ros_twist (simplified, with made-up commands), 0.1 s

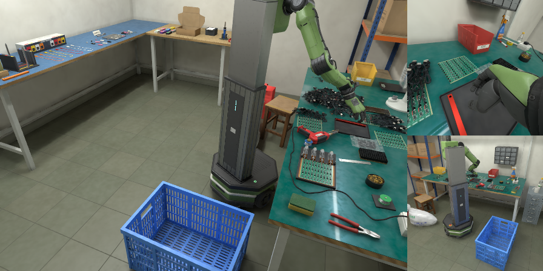R 283 -559 832, 37 -10 -93, -38 -92 -5, 21, tips 15 29 124, 24 65 125, 6 65 125, -10 40 66. Base. Camera -1330 -1108 1594, 53 65 -54, 79 -61 4

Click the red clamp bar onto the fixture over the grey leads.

twist: {linear: {x: 0.062, y: 0.038, z: -0.005}, angular: {x: 0.08, y: 0.18, z: -1.04}}
gripper: {position: 0.021}
thumb: {thumb_x: 0.000, thumb_y: 0.000, thumb_z: 0.000}
index: {index_x: 0.000, index_y: 0.000, index_z: 0.000}
middle: {middle_x: 0.000, middle_y: 0.000, middle_z: 0.000}
ring: {ring_x: 0.000, ring_y: 0.000, ring_z: 0.000}
cmd_vel: {linear: {x: 0.000, y: 0.000}, angular: {z: 0.00}}
